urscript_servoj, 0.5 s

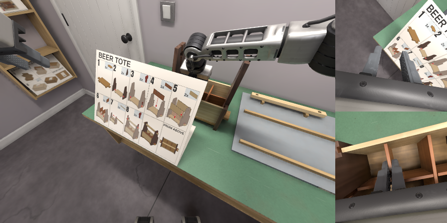R joints 99 20 -110 80 -104 74 93, 581 -128 117, 37 -21 -91, -49 -87 0, 5. L joints 119 80 -85 134 -98 93 62, 391 312 317, 61 11 -78, 18 -98 0, 36. Torso joints 466. Base. Head 0 49. Camera 118 0 456, 66 0 -75, 0 -100 0
servoj([1.7250, 0.3518, -1.9225, 1.3909, -1.8222, 1.3001, 1.6146]) # right
rq_move(243) # right
servoj([2.0685, 1.3924, -1.4794, 2.3417, -1.7039, 1.6314, 1.0879]) # left
rq_move(172) # left
set_torso([0.466])
set_base([0.000, 0.000, 0.0000])
set_head([-0.0003, 0.8511])

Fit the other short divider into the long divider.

servoj([1.7005, 0.3495, -1.9330, 1.3881, -1.8421, 1.2795, 1.6277]) # right
rq_move(255) # right
set_base([0.000, 0.000, -0.0002])
